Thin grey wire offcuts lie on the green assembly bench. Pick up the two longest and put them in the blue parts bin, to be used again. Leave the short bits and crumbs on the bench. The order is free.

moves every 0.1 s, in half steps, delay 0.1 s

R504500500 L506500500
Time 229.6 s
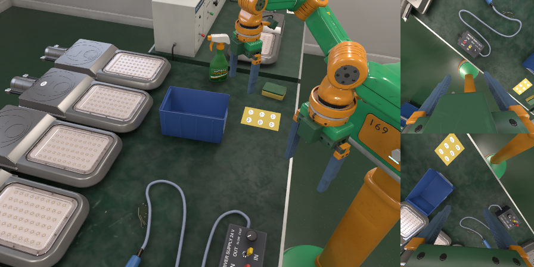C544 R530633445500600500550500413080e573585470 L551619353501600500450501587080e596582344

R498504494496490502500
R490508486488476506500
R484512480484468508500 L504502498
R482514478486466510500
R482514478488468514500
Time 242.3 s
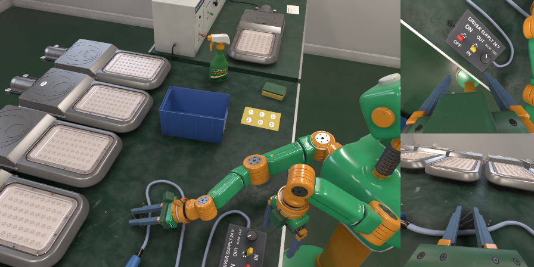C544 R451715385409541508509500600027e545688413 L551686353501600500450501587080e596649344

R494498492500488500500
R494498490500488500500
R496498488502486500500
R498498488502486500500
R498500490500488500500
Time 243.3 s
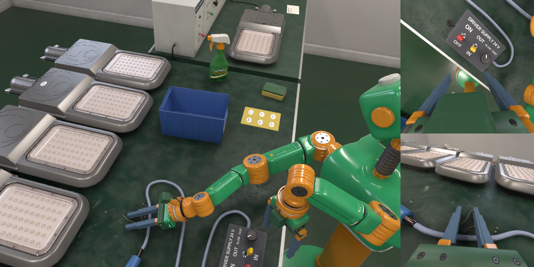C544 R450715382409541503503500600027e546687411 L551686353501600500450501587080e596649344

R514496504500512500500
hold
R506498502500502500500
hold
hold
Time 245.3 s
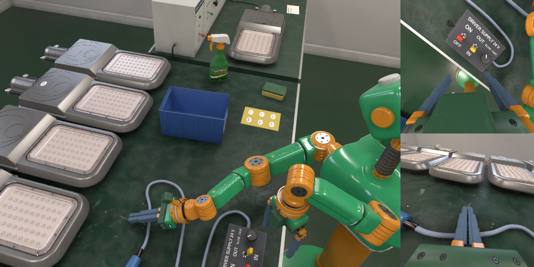C544 R451710383409541508509500600001e546685411 L551686353501600500450501587080e596649344

R510480502
hold
hold
hold
R518484532498502498500
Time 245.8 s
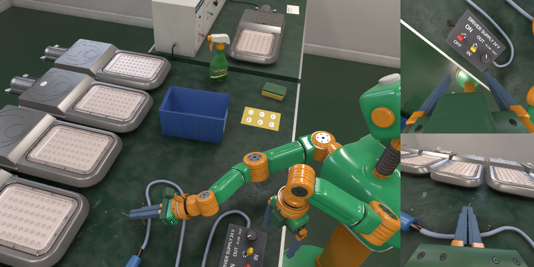C544 R452708383409541508509500600001e545685412 L551686353501600500450501587080e596649344

R536468564498504496500
R544462582498504492500
R544462588500506490500
R544462588500506490500
R544462586500506490500
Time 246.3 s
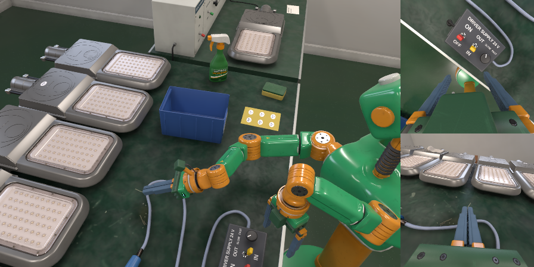C544 R464697406413548510512501599001e543684437 L551686353501600500450501587080e596649344

R544462588500506490500
R544460588500506490500
R546460588498506490500
R546460588498506490500
R544460588500506490500
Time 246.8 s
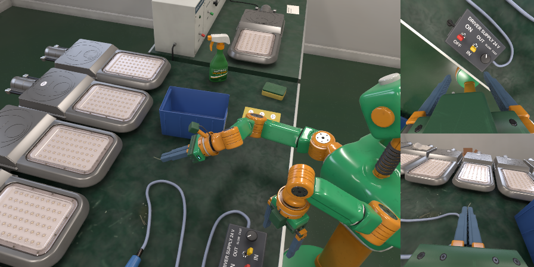C544 R475687427417554512515502599001e550679456 L551686353501600500450501587080e596649344

R544460588500506490500
R546462588500506490500
R548462588500506490500
R548468590500506490500
R548474592500506490500
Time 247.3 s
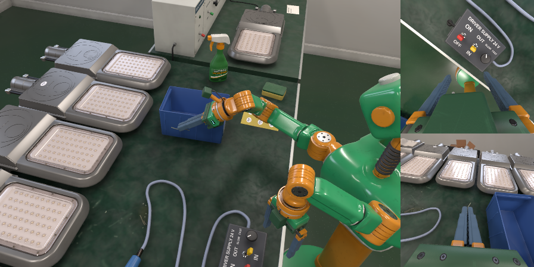C544 R488677451422561514519501598001e560675469 L551686353501600500450501587080e596649344

R551480594500508490500
R551486594500508490500
R551492594500506490500
R549500594498506490500
R538520592500506490500e540506524
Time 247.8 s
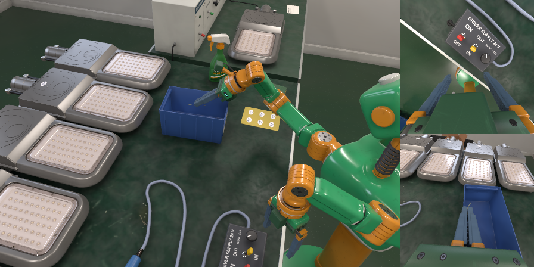C544 R501674476428568517524501597001e572674477 L552686353501600500450501587080e596649344

R522540584500504490500
R494562560
R470580536
R458588520502502498500
R454588514
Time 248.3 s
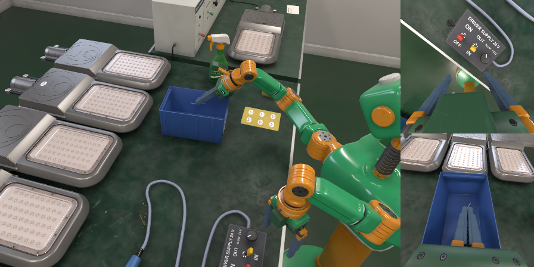C544 R496694491432571518526500597001e580676481 L551686353501600500450501587080e596649344

R458582510
R464570510
R472554508
R480540504
R490522502
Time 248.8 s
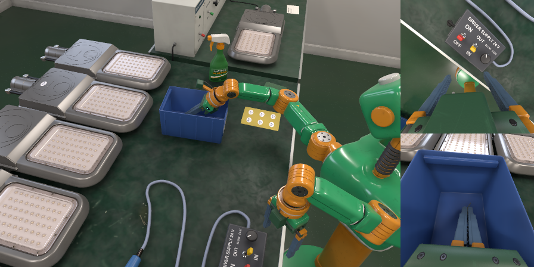C544 R487709494432571519527500596001e577676480 L551686353501600500450501587080e596649344

hold
hold
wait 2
R502500500500500500515
R502500500500500500513
hold
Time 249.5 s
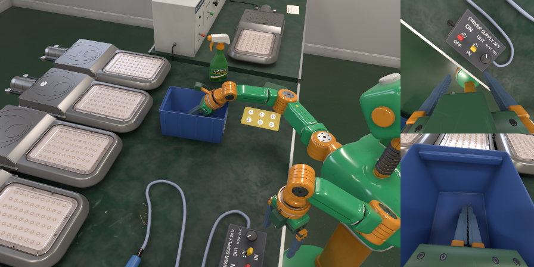C544 R487710494432571519527500596014e577677480 L551686353501600500450501587080e596649345

R502498498
R506492496
R520468494
R536440490
R548420488e514502506
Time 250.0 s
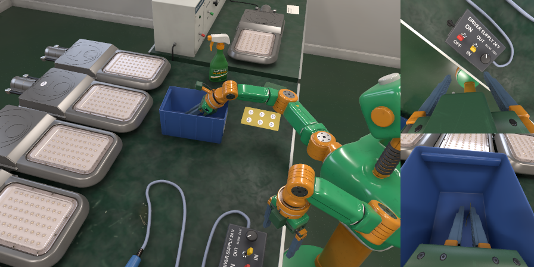C544 R490704493432571519526500596014e580676481 L551686353501600500450501587080e596649344

R554410486
R554406484
R546410474500500500528
R526426448500500504500
R502444422500498506500
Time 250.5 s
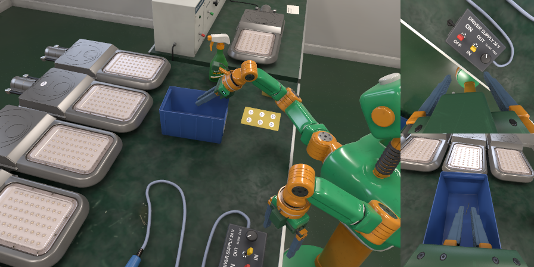C544 R502682487431570519526500597038e578675480 L552686353501600500450501587080e596649344

R479470406500498506500
R465492398500498508500
R461504396502496510500
R461508396502496510500
R463514396500496508500
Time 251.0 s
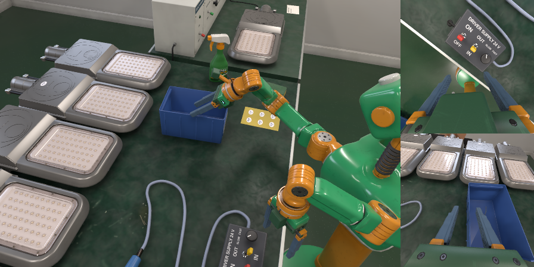C544 R494678462427565519524499597042e563674472 L551686353501600500450501587080e596649345

R465520396500494508500
R465526396500494508500e460506458
R467532398500494508500
R469532398500496510500
R467534398500496510500
